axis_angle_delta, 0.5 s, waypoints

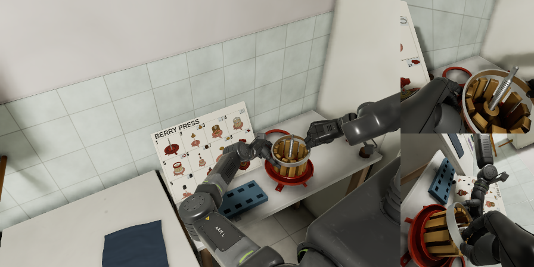R 391 -316 174, 48 -11 -87, 43 89 13, 0, tips 17 45 123, 24 58 126, 5 41 119, -10 43 56, -22 42 51. L 475 -225 107, -46 -59 -67, -79 62 0, 59, tips 16 3 125, 15 -97 125, 7 -44 75, -10 -40 66, -21 -39 59. Base. Camera -66 387 883, 69 -37 -62, -54 -83 -10

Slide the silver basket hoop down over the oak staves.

right position: 0.5 -0.4 0.1; rotation: 0.75 0.65 0.07 0.1; gripper: 0.0; thumb: -0.6 0.8 -0.3; index: -0.3 -1.7 -0.7; middle: 0.1 0.3 0.2; ring: 0.0 0.0 0.0; little: 0.0 0.0 0.0
left position: 0.0 0.0 0.0; rotation: 0.79 0.46 0.41 0.2; gripper: 5.7; thumb: 0.0 -0.1 0.0; index: 0.0 0.0 0.0; middle: 0.0 0.0 0.0; ring: 0.0 0.0 0.0; little: 0.0 0.0 0.0
base: 0.0 0.0 0.0
